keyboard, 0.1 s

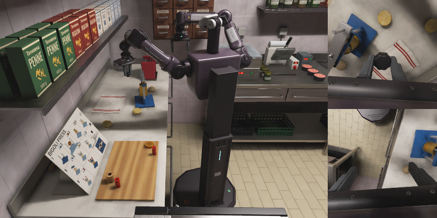R 110 543 1779, 0 100 0, -96 0 -28, 110. L -278 664 1633, 0 100 1, -77 0 -64, 33. Base. Camera 973, -1 51 86, 100 2 0

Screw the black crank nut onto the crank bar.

L> d14 r6 w19 q2 x33
